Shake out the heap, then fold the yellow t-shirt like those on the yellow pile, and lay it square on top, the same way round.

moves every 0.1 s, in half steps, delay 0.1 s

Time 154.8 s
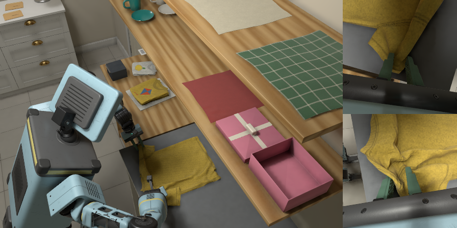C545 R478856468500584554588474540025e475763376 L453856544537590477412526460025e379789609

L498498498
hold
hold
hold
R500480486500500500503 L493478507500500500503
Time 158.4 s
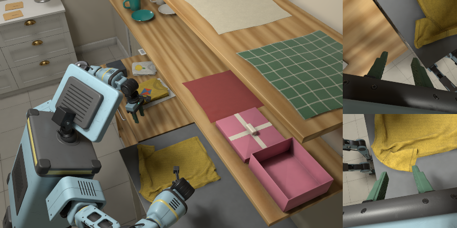C545 R498819451480584550593500538051e464758363 L454823568516598492457500410050e376772609

R508484499519518508500e481508476
R510484499521524509500e479512474
R514480500526528511500e476516471
R516480498530530510500e474522469
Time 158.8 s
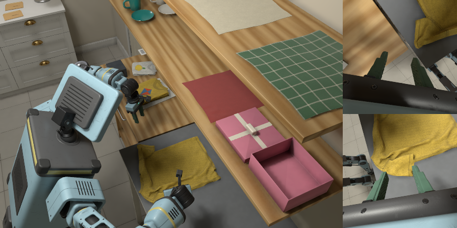C545 R500816451484575564597501524051e460759358 L454823568516598492457500410050e376771609

R522478497532532512500e472524467
R526474495534536516500e472532467
R530474494537538520500e472538467
R531476492541540521500e470544467
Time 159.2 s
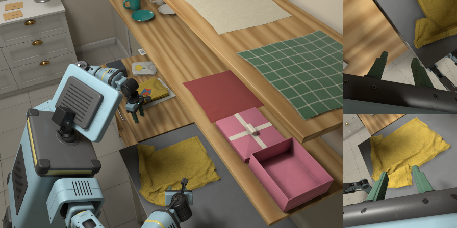C545 R504811450495557582600508500051e454765351 L453823568516598492457500410050e376772609

R537480489541544523500e470550469
R539484487542544527500e473558473
R542490485544546531500e473564479
R543500487545546535500e482572482
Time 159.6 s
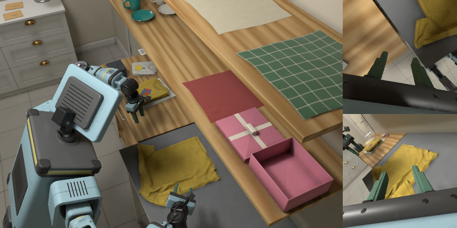C545 R512807448516531594592530474051e448775344 L453823568516598492457500410050e376772609

R541510491543542541500e483574490
R540524495542540545500e492576499 Le500498500
R535536504540538547500e497580506
R528542519536534550500e506576515
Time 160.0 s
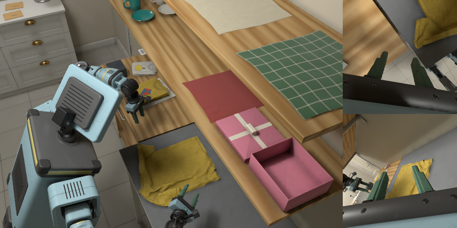C545 R520808446538512592571560463051e445791342 L453824568516598492457500410050e376772609

R522558530528528551500
R517556540520522546500
R512556545511518541500
R508550549500514534500e528544535
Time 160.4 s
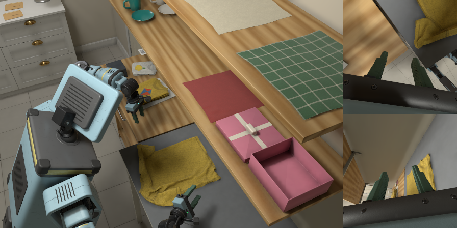C545 R526820452557510582530590469051e447806347 L454823568516598492457500410050e376771609

R506544550491508527500e533534538
R506536548484502520500e537520538
R509530541477500513500e539508536
R507524537471496508500e541500535
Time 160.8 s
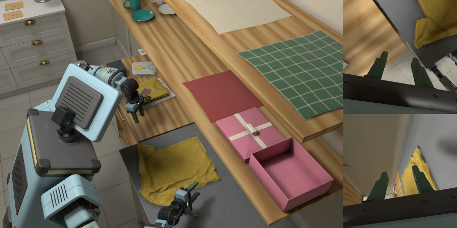C545 R527829463558526577508593463051e454814355 L454823568516598492457500410050e376771609

R504518534468492506500
R500514532466488504500
R494510531466484502500
R489510528464482502500e538478534
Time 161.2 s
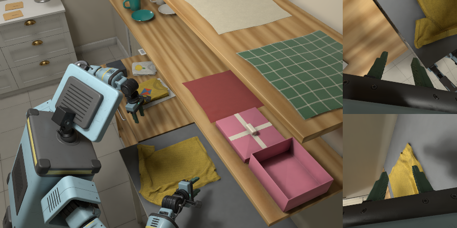C545 R528834470553545572507582443051e463813363 L454823568516598492457500410050e376771609

R487506524464480502500e538470534
R483502522464478500500e536468532
R478500519464476500500e534466532
R476498515464474502500e532466532
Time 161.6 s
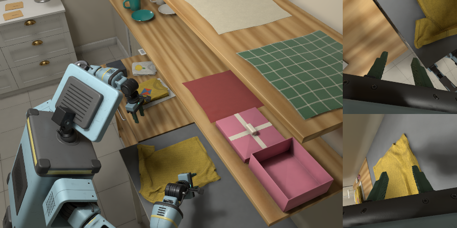C545 R525835476542564564517564425051e471807370 L454823568516598492457500410050e376771609

R477496507466472502500e528464529
R476494503466472502500e526460529
R475492497466474502500e524458527
R475492493468474502500e519460526
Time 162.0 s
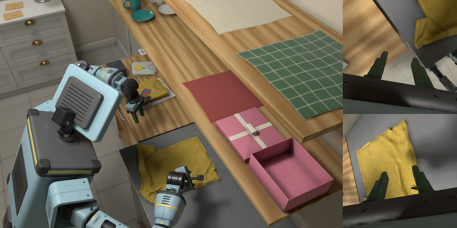C545 R520834477530580553533544416051e477800377 L454823568516598492457500410050e376771609

R476492489468474502500e517462524
R478488487470474504500e515462522
R480490482470476504500e513464521
R481488480472478503500e511462521
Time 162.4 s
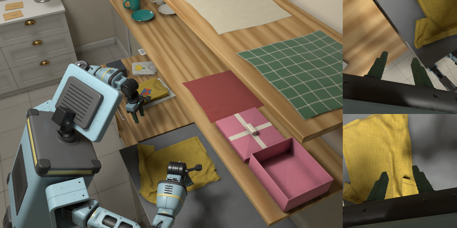C545 R515832475519591537549524416051e481791382 L453823568516598492457500410050e376771609

R481488480474480505500e508464517
R485486480476482505500e508468519
R487488479478484505500e506470515
R488488481480486504500e503470512
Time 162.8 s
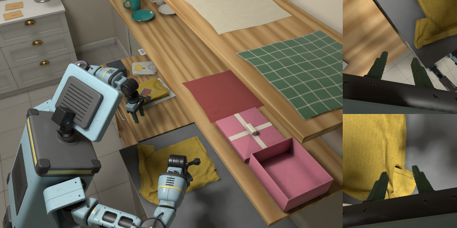C545 R511830471512597522561510421051e482784385 L454823568516598492457500410050e376771609

R490486483484488504500e504476514
R492490485486490504500e503484512
R495492489488492503500e501484506
R497492490492494503500
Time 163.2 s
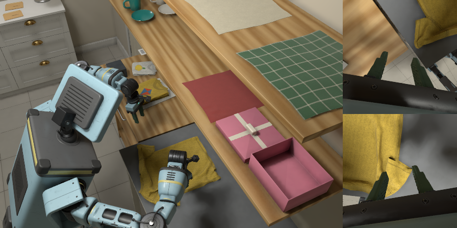C545 R509827467508599510568502427051e483779388 L453823568516598492457500410050e376771609

R497496494496496502500
R498502496
R500498500498500500500
hold
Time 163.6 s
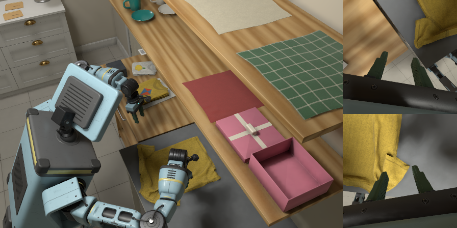C545 R509826465506600507570501429051e483777388 L453823568516598492457500410050e376771609

R500500500
hold
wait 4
B502498500
B509492500
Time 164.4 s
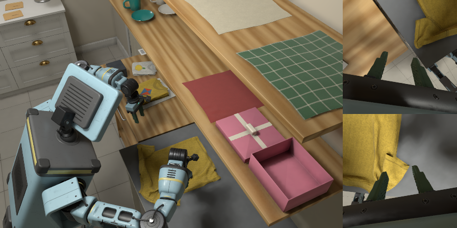C545 R509826465506600506570500429051e483777389 L454823568516598492457500410050e376771609

B520484501
R506504497 B530476501
B535472501
B536471501
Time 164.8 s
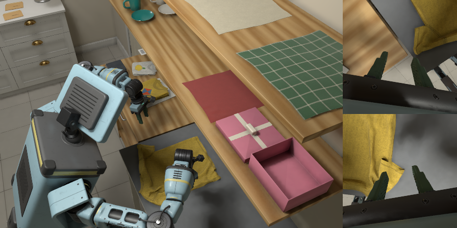C545 R515825464506600506570500429051e492777386 L459823567516598492458500409050e385771606

B532474502
B525480501
B514489501
hold
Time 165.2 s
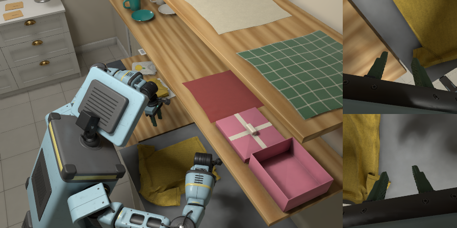C545 R536826459506600506571500429051e510777382 L480823562516598492458500409050e402771602

R492494503500500498500
hold
hold
hold
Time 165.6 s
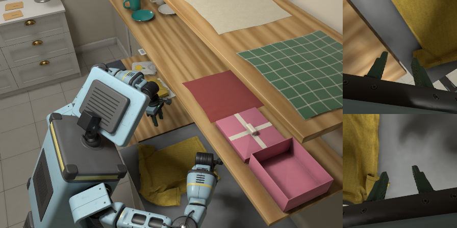C545 R536825459506600506571500429051e511777382 L480823562516598492458500409050e403771602

hold
hold
R506508515502506498500 L522510499500486498500
R516516532503512496497 L548520498500472498500
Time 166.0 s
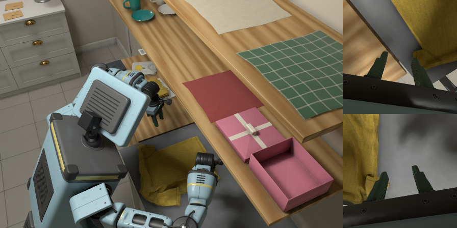C545 R536826459506600506571500429051e511777382 L480823562516598492458500409050e403771602

R519522540503514496500 L560524497500468498500
R519520540503514494500 L560524497500468496497
R517518538505512493500 L556522497501468496500
R517518538505512493500 L556522497501466496500
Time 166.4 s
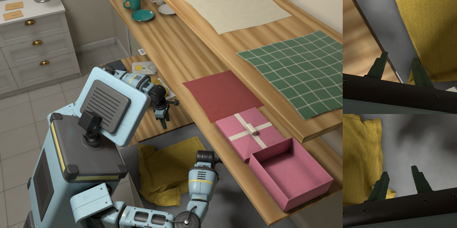C545 R540830467510599507563499423048e513778389 L492828561519598496479500402047e412772599

R519520536503514496500 L556522497500466496500e545500476
R519520538503514496500 L556522499500468496500
R517520538505514493500 L556522499500468496500
R517520538505514493497 L556524497500468496500
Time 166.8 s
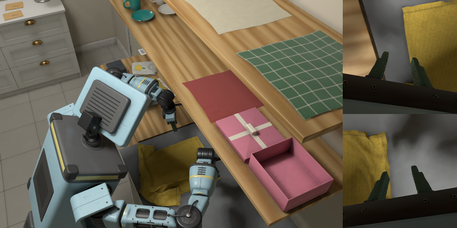C545 R543833474514599509557499417048e515780396 L502832561522598501501501400047e422773594

R517520538503512494500 L556524497501468496500
R519520538503512496500 L556522497501468496497
R519520536505514495500 L554522497500466498500
R518520534505514493500e502504534 L552524500500468498500
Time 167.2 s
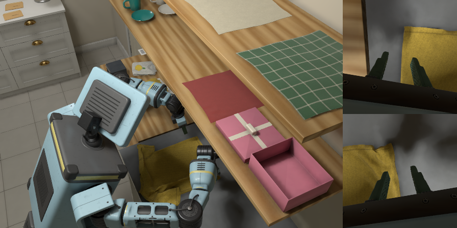C545 R547838483520597510547499412045e516783403 L516838561523597507528501404045e432776587

R517532526 L541536503500482498500
R520544516 L527546507500494498500e520520481
R521552509 L521550509
R519548508500500500500 L521548509
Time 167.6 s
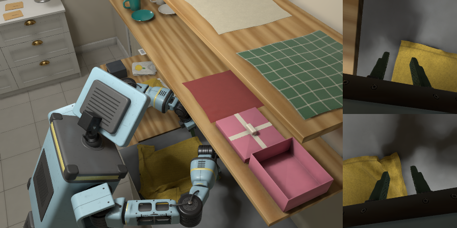C545 R551845489524597511541500409045e516786409 L525845561523597510542500409044e440780580

R513530504 L513530504
L504510501
hold
hold
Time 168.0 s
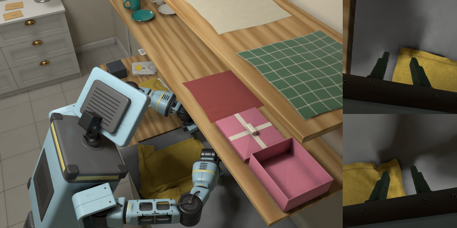C545 R554852490524597511541500409045e515790412 L528852563523597511542500409044e442784578

R500502500
R500504500 L498504500
R498508500 L496508500
R498510500 L494510503
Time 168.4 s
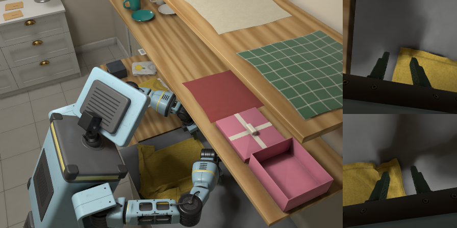C545 R554852490524597511541500409045e515790412 L528852563523597511542500409044e442784578

R498512500 L494510503
R498510498 L496512500502500500500
R498510498 L496512500
R500510498 L498510500
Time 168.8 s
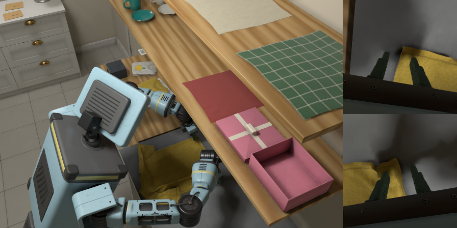C545 R553854490524597511541500409045e515791412 L526854563523597511542500409044e441785579

R500512500 L498510502
R500512500 L500510500
R500512500 L500510500
R500510500 L500510500
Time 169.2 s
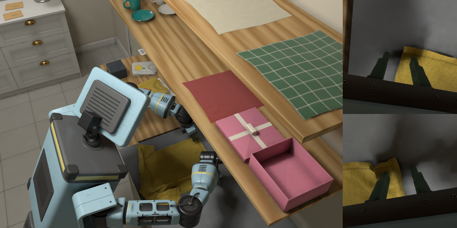C545 R553857490524597511542500409045e515792412 L526857563523597511542501409044e441786579

R500510500 L500512500
R500512500 L500512500
R500500500 L500500500
hold
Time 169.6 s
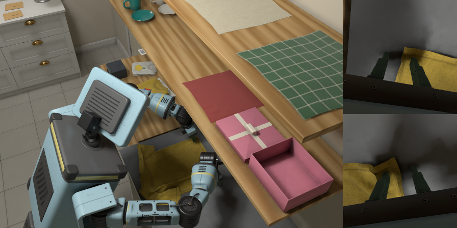C545 R553858490524596511541500409045e515793412 L526858563524596511542500409044e441787579

hold
hold
hold
hold
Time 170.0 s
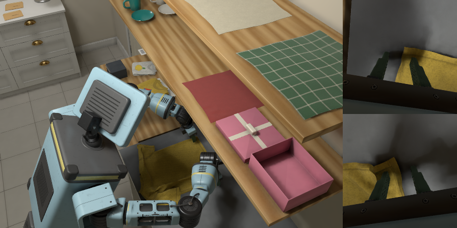C545 R553858490524597511541500409045e515793412 L526858563524597511542500409044e441787579

R500500500500500500491 L500500500500500500492
hold
hold
R502502500 L500502500
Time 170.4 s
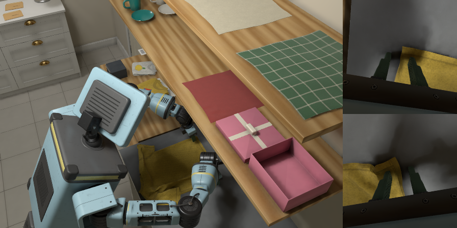C545 R553858490524597511542500409036e515793412 L526858563524597511541500409036e441787579

R502504500500500500491 L500504500500500500491
hold
R500504500500500500491 L500504502500500500491
hold
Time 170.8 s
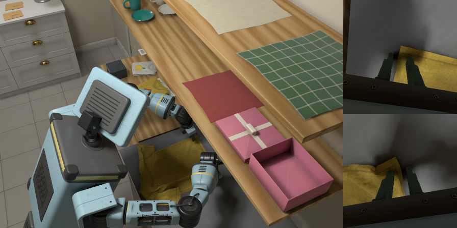C545 R553858490524597511542501409021e515793412 L526858563524596511541500409021e441787579

R502504498498500500482 L500504504500500500491
L500504504500500500491
L500506502502500500495
L500506502502500502495
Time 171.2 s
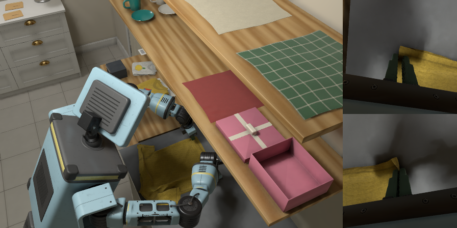C545 R553858490524597511542500409002e515793412 L526858563524596510541499409010e441787579

hold
R500506500
L500506504500500500500
hold
R502508500
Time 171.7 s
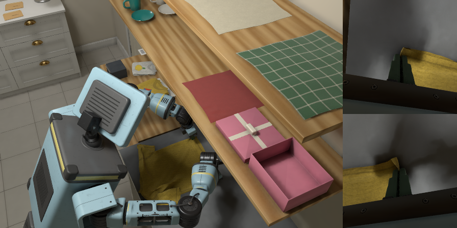C545 R553858490524597511541500409002e515793412 L526858563524596511541500409002e441787579

L500508502
hold
R502506500
hold
hold
L499506504
hold
hold
L500508502
hold
hold
hold
hold
hold
hold
hold
R502508500
hold
R502506500
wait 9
R502508500
hold
R502506500
hold
hold
hold
hold
hold
hold
hold
hold
R502508500
hold
R502506500
hold
hold
hold
R508502499501500496500 L501502506502500498500
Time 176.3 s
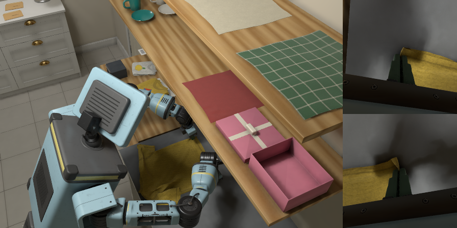C545 R553858490523597511542500409002e515793412 L526858563524596511541500409002e441787579

R514496498503500492500 L503496510503500494500
R516490498505500489500 L505492511505500491500
R516486500505502489500 L505488509505498491500
R516486498505502489500 L505486509505498491500
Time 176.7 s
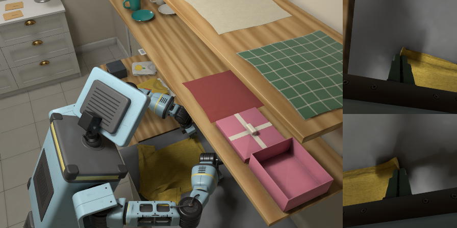C545 R556857490529595514542500409002e515793411 L527857564529595513541500409002e440787580

R514488498503500490500 L505488509505500491500
R510494499 L503492506
R504498500 L500496502502500498500
hold
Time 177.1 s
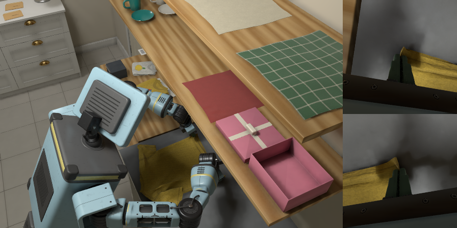C545 R558855490534593515541500409002e515792409 L528854565533593515541500409003e438785582

hold
hold
R511502505502500498500 L509502505502500498500
R519502510503500494500 L519504508503500496500
R524502511503500494500 L523504509503500494500
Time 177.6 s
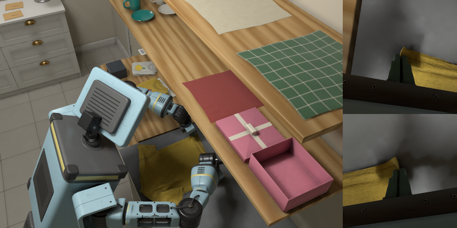C545 R559855490534593516541500409002e515792409 L528854566534593516542500409003e439785582

R524502511503500494500 L521502509503500494500
R526502511503500492500 L519502510503500494500
R524502511503500492500 L521502507503500494500
R524502511501500494500 L521502507503500494500
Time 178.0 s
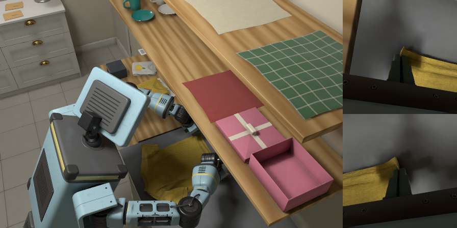C545 R564855493539590518542500409002e515794412 L533855567539591518541500409002e440787580

R522500511501500494500 L519502508503500494500
R515500506 L511502505
L504500503502500498500
L500500500
